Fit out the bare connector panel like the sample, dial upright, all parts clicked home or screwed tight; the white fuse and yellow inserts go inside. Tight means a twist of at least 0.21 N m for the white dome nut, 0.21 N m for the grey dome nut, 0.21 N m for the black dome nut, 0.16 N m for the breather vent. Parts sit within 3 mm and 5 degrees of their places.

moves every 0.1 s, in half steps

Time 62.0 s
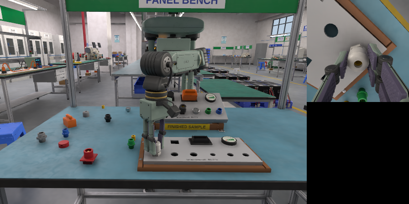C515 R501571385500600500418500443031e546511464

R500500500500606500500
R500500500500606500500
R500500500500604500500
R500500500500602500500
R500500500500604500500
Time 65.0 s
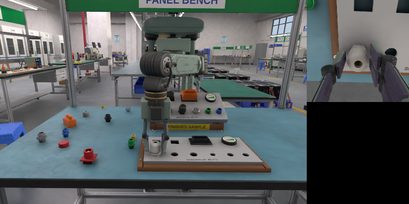C515 R501572385500600500599500512040e547515463

R500500500500398500500
R500500500500396500500
R500500500500396500500
R500500500500396500500
R500500500500396500500
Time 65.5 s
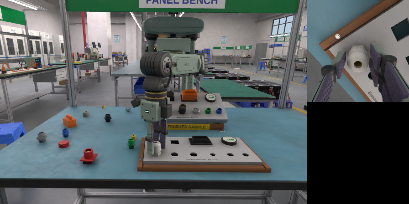C515 R501572385500600500555500583040e547515463

R500500500500396500500
R500498500500396500500
R500498500500396500500
R500500500500396500500
R500500500500394500500
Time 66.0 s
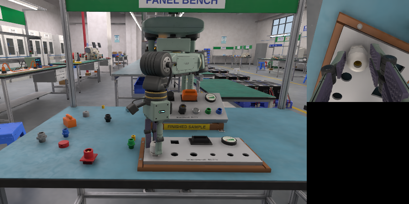C515 R501572385500600500452500588040e547514463

R500500500500398500500
R500500500500398500500
R500500500500398500500
R500500500500398500500
R500500500500394500500
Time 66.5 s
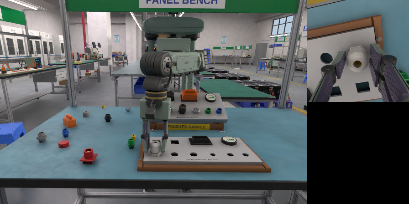C515 R501572385500600500402500521040e547512463

R500500500500394500500
R500500500500398500500
R500500500500396500500
R500500500500398500500
R500500500500398500500
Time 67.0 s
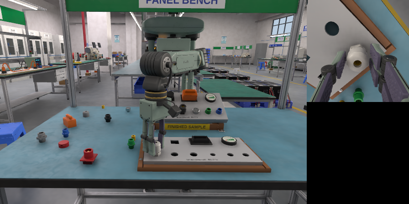C515 R501572385500600500436500423040e547511464

R500500500500398500500
R500500500500398500500
R500500500500396500500
R500500500500396500491
R500498500501398501500
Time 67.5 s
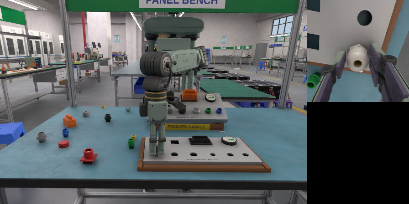C515 R501572385500600500527500404039e546509464

R500500500500404500500
R500500500500442500500
R500500500500490500500
R500500500500544500500
R500500500500584500500
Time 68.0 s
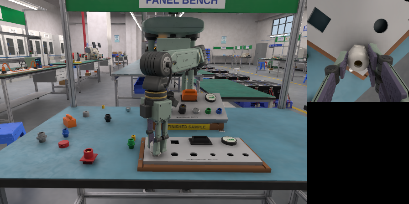C515 R501572385500600500554500416032e546508464

R500500500500600500500
R499500499500604500500
R499500499500602500500
R499500499499606501500
R500500500499604501500
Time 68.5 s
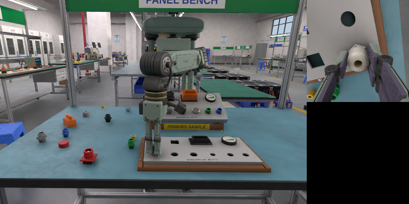C515 R501572385500600500462500407032e546510464

R500500500500604500500
R499500499500604500500
R499500499500604500500
R499502499500602500500
R499502499500604500500
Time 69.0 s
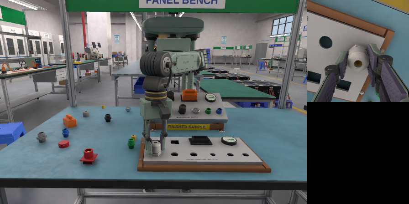C515 R501572385501600500402501479032e547512463

R499502499500604500500
R500502500501602501500
R500502500501602501500
R499502501499602501500
R499502501499602501500
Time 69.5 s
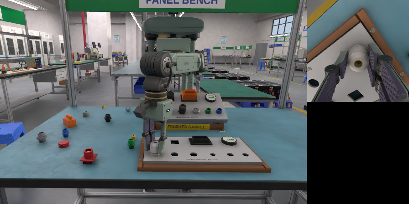C515 R501572385500600500427500568032e547513463

R499502501500604500500
R499502501501604499500
R499502501500606500500
R499502501501604501500
R500502500501602499500
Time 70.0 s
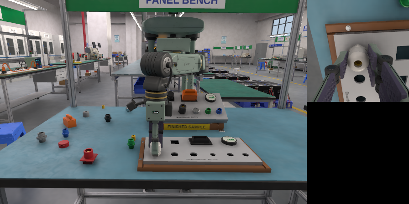C515 R501572385500600500516500599032e547515463

R500502500501602499500
R500500500500602500500
R500500500500602500500
R500500500500606500500
R500500500500602500500
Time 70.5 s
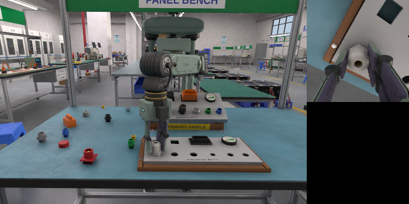C515 R501572385500600500586500551032e547515463

R500500500500604500500
R500500500500604500500
R500500500500598500500
R500500500500560500500
R500500500500520500500
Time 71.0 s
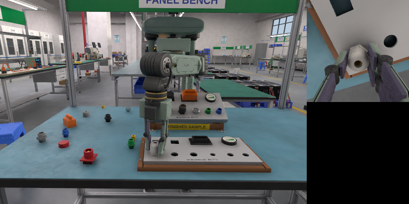C515 R501572385500600500592500461032e547516463

hold
hold
R500500500500496500507
R500500500500486500500
R500500500500452500500
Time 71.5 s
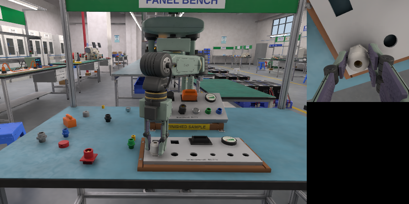C515 R501572385500600500593500464037e547516463

R500500500500414500500
R500500500500394500500
R500500500500392500500
R500500500500390500500
R500500500500390500500
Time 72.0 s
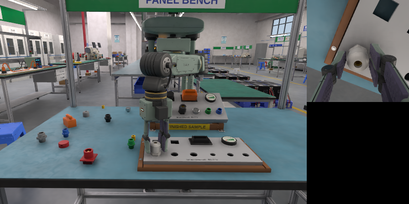C515 R501572385500600500585500552039e547515463

R500500500500390500500
R500500500500394500500
R500500500500392500500
R500500500500390500500
R500500500500392500500
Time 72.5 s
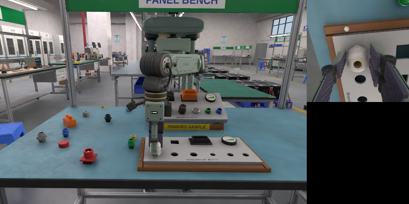C515 R501572385500600500500500600039e547514463

R501500499500392500500
R500500500500390500500
R500500500500392500500
R500500500500392500500
R500500500500390500500
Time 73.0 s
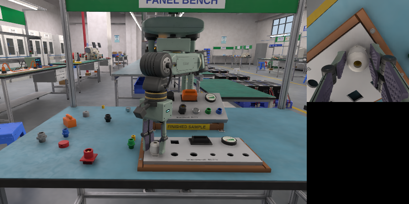C515 R501572385500600500421500561039e547513463

R500500500500392500500
R500500500500392500500
R500500500500394500500
R500500500500390500500
R500500500500392500500
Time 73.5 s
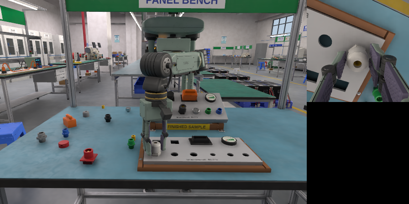C515 R501572385500600500411500455039e547512464

R500498500500392500500
R500498500500392500500
R500500500500390500491
R500502500500392500500
R500500500500398500500
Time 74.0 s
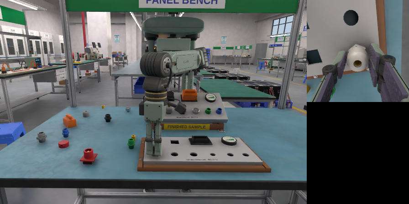C515 R501572385500600500492500400034e546510464

R500500500500440500500
R499498499500492500500
R499500499500546500500
R500500500500588500500
R500500500500604500500
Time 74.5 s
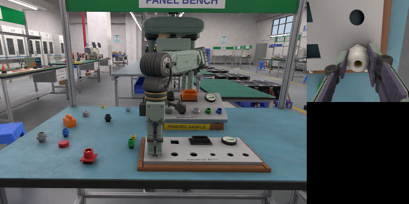C515 R501572385500600500486500401032e546510464

R500500500500610500500
R499500499500608500500
R499500499500608500500
R499500499501610501500
R499500499501610501500
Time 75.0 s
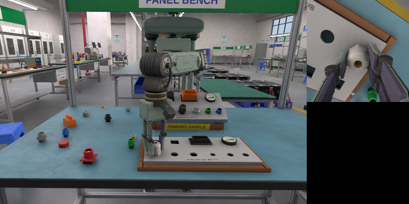C515 R501572385500600500408501461032e546512463

R499500499499610501500
R497500500499608501492
R497500500500606500500
R499500501500606500500
R499500501500610500500
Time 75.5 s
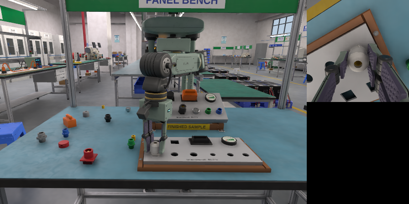C515 R501572385501600500413500549031e547513463

R499500501500610500504
R499500501501608501500
R499500501501608501500
R499500501500610500500
R499500501500608500500
